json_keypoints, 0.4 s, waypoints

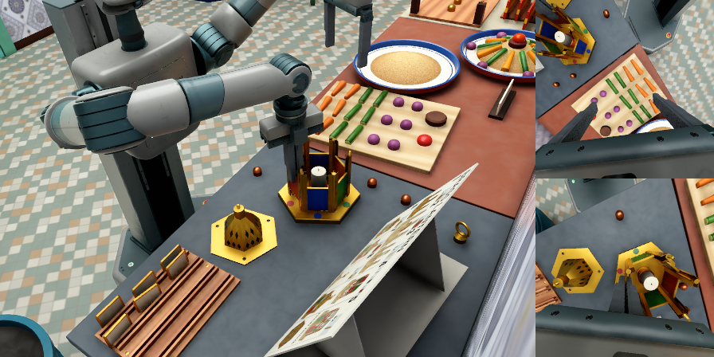R 567 16 95, 0 0 -100, 42 91 0, 3. L 482 340 241, 0 0 -100, -94 34 0, 128. Base. Camera 1076 -572 794, -53 52 -67, 75 66 -8
{"right": {"points": [566.5, 16.1, 214.6, 562.3, 6.0, 94.6, 571.9, 26.7, 94.7]}, "left": {"points": [482.4, 339.5, 361.4, 412.3, 365.0, 241.7, 551.5, 314.7, 241.0]}, "base": [0.0, 0.0, 0.000]}

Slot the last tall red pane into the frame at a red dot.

{"right": {"points": [566.0, 16.2, 194.9, 562.4, 7.6, 74.9, 570.8, 25.7, 75.0]}, "left": {"points": [482.0, 339.4, 361.5, 411.9, 364.9, 241.8, 551.1, 314.6, 241.1]}, "base": [-0.1, 0.1, 0.000]}
